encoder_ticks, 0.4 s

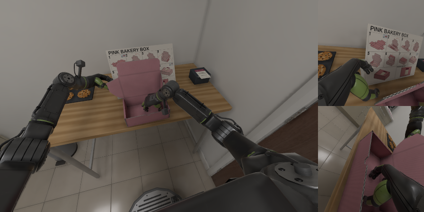R joints 40 26 -38 91 49 -72 -36, 551 -122 883, 23 -17 -96, 39 92 -6, 59, tips 15 10 125, 24 83 126, 7 84 125, -10 41 66, -22 39 59. L joints 62 17 -37 49 76 -55 25, 697 79 999, -7 -77 -64, -100 2 8, 53, tips 15 -13 124, 24 -81 126, 6 -81 125, -10 -40 66, -22 -39 60. Torso joints 454. Base. Head -17 48. Camera 98 -23 1422, 64 -19 -74, -29 -96 0
2508,2341,1617,3084,2609,1224,1634,59,15,10,125,24,83,126,7,84,125,-10,41,66,-22,39,59,2756,2244,1622,2611,2912,1424,2329,53,15,-13,124,24,-81,126,6,-81,125,-10,-40,66,-22,-39,60,454,0,0,2048,1859,2590

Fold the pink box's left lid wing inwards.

2509,2337,1610,3074,2601,1222,1634,62,14,9,125,25,89,126,7,85,125,-10,41,66,-21,39,59,2731,2265,1625,2666,2912,1419,2343,53,15,-13,124,24,-80,126,6,-81,125,-10,-40,66,-21,-39,59,454,0,0,2048,1859,2590
